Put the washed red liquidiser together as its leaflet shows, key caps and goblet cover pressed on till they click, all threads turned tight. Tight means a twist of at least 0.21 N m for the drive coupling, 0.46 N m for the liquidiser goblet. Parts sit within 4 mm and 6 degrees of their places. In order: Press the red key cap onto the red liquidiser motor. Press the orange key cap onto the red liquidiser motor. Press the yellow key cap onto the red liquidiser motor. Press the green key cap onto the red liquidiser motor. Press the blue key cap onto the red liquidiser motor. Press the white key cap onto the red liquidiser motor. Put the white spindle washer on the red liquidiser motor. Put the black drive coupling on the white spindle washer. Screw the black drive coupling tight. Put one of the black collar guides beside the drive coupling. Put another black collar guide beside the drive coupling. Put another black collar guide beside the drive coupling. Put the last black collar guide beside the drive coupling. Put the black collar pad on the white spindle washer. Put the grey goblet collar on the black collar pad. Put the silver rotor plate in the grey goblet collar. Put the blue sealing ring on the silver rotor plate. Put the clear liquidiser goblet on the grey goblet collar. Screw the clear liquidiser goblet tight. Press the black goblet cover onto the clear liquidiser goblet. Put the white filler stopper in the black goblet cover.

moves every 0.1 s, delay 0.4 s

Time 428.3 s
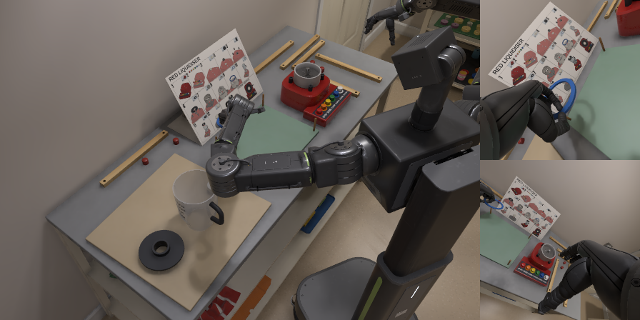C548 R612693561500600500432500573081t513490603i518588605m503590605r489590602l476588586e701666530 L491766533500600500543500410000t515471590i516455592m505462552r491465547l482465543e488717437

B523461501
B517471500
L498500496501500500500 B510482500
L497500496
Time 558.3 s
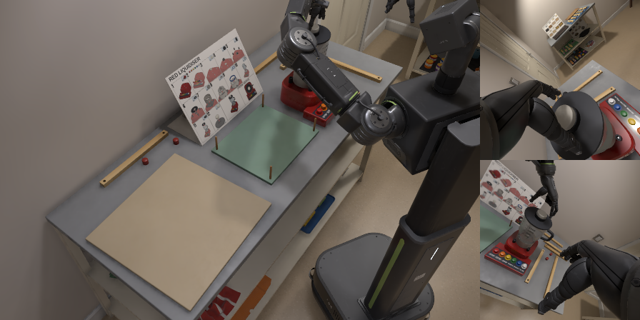C548 R633693588500600500432500573081t513490603i518588605m503590605r489590602l476588586e722665557 L565707602499600501446500416080t512510603i520411604m505410605r491467555l482467550e534674511

L505496465
L503498480
L502499490
hold
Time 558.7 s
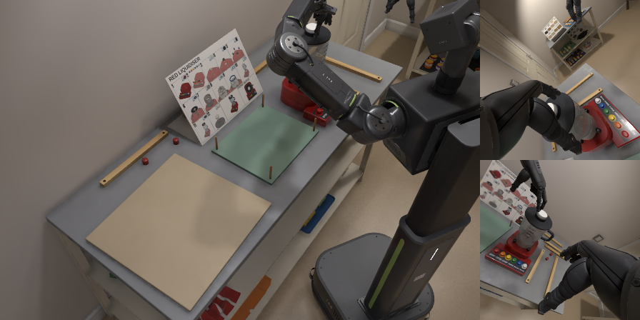C548 R633692588500600500432500573081t513490603i518588605m503590605r489590602l476588586e722665557 L568703585499600501444501417080t512510603i520411604m505410605r491467555l482467550e527671499

hold
hold
hold
hold
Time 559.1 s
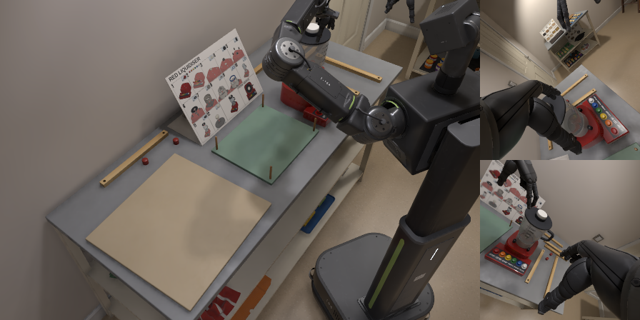C548 R633692588500600500432500573081t513490603i518588605m503590605r489590602l476588586e722665557 L568703579500600500443500417080t512510603i520411604m505410605r491467555l482467550e524670493

hold
hold
hold
hold
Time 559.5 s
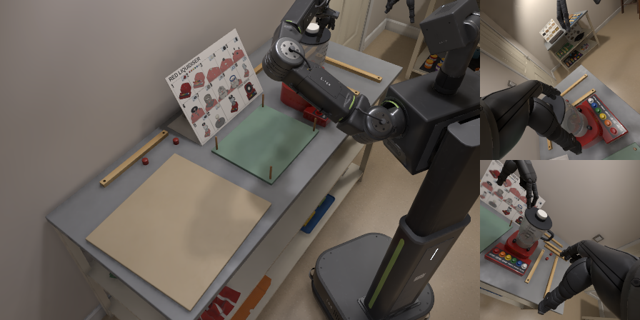C548 R633692588500600500432500573081t513490603i518588605m503590605r489590602l476588586e722665557 L568703578500600500443500418080t512510603i520411604m505410605r491467555l482467550e524670493

hold
hold
hold
hold
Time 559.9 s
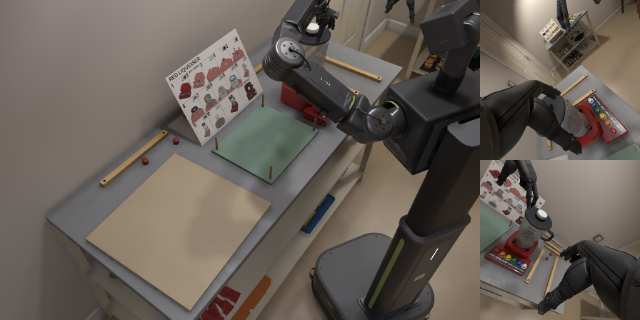C548 R633692588500600500432500573081t513490603i518588605m503590605r489590602l476588586e722665557 L568703578500600500443500418080t512510603i520411604m505410605r491467555l482467550e524670493

done
